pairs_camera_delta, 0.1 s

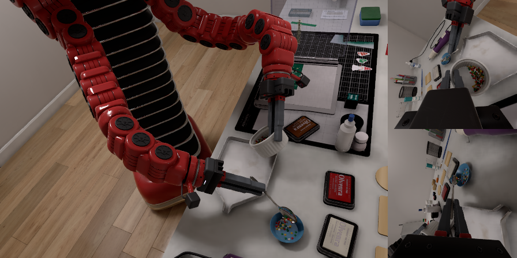R 149 139 642, 96 27 9, -26 71 66, 7. L 198 19 674, -7 99 -12, -42 8 90, 9. Camera 646, -19 -66 -72

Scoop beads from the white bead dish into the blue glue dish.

R: position x=-1 y=-1 z=-4 rotation rx=+5.8 ry=+2.9 rz=-2.2 grip=-6 | L: position x=+0 y=-1 z=+0 grip=-9
